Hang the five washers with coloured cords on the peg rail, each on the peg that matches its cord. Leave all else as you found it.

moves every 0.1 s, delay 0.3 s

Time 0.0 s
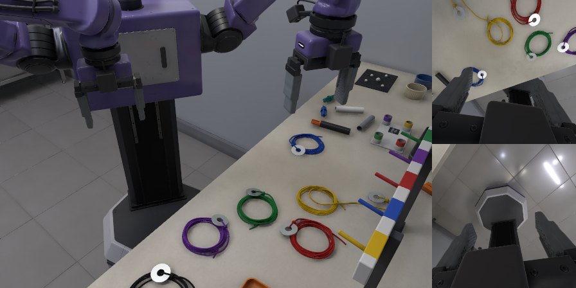C537 R448594395500600500405500470094e364532396 L546577382500600500405500470094e552525466

hold
L503502500497500499500
L507505500493499497500
L513510501485499494500
L519515501478498492500e527518538
L523518501473498490500e537533545
L524519501472498490500e542549543
L520516500475499491500e537554536
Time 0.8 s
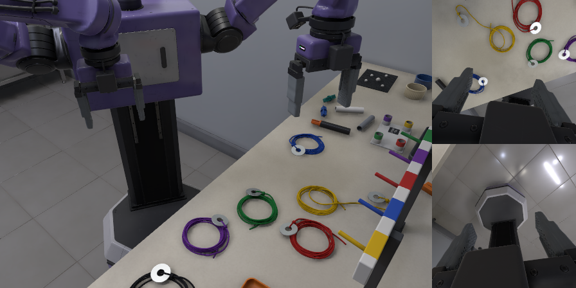C537 R448594395500600500405500470094e364532396 L549579382505599489405501469094e555526470

L516513499480499493500e528550526
L510507499487499495500e516534516
hold
L501500500
L500500500500500500500
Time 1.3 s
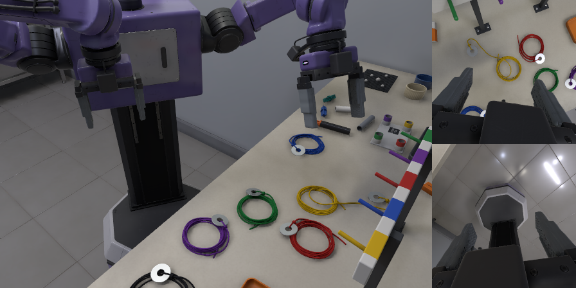C537 R448594395500600500405500470094e364532396 L558587382518587454406502466094e570545487

hold
L500501500500500500460
L497503496502500500460
L492507490505500501462
L484513480510500501500
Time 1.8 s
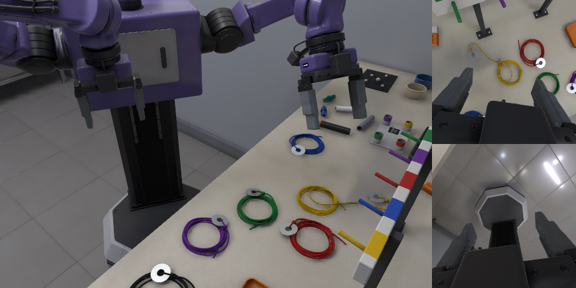C537 R448594395500600500405500470094e364532396 L559587382519585451406502466093e572549489

L477519470515500502500
L470524462519500502500
L466526457521500503500e463480421
L465528456522501503500
L465529457521501504500
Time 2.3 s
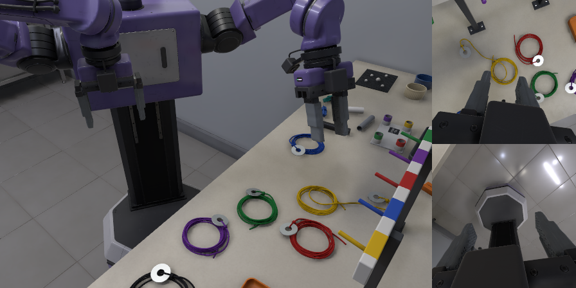C537 R448594395500600500405500470094e364532396 L553592375518591463406505466041e568540479

L468533461519501503500
L472538466516500503500
L481540476512500502500
L491537486507500501500e485527472
L499526495
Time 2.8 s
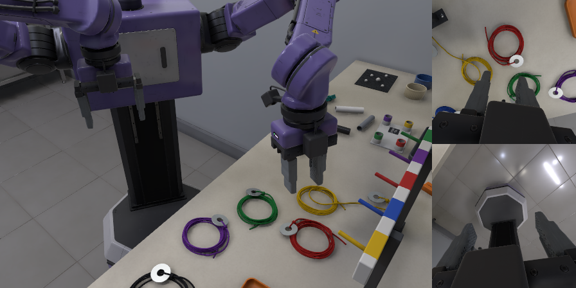C537 R448594395500600500405500470094e364532396 L538605356513599495405511469041e549537444

L501513499
L501503500
hold
hold
L500501500
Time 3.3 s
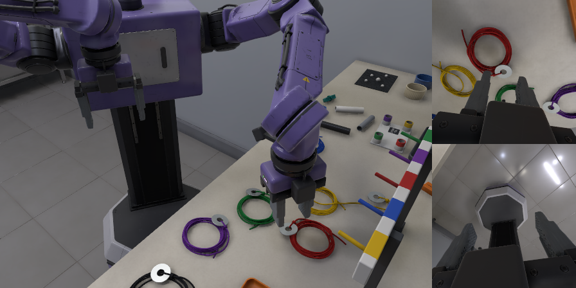C537 R448594395500600500405500470094e364532396 L535617351512599504405513470041e541547431

L501509501
L502518501
L503526501
L504529501
L503525501
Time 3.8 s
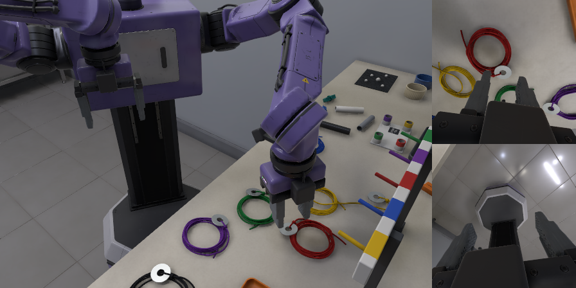C537 R448594395500600500405500470094e364532396 L535619351512599503405512470041e542547431

L502517501500500501500
L501509500
hold
L500501500
hold
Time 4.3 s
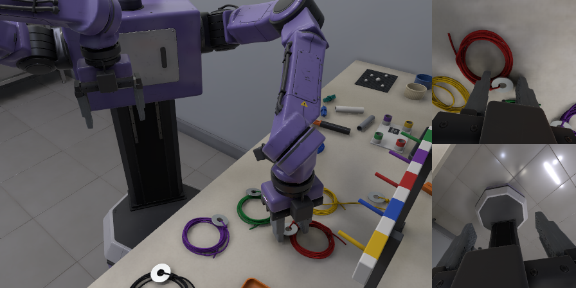C537 R448594395500600500405500470094e364532396 L536629352511599504405512470041e542551429

hold
L500501500500500499491
hold
hold
hold
L500499500
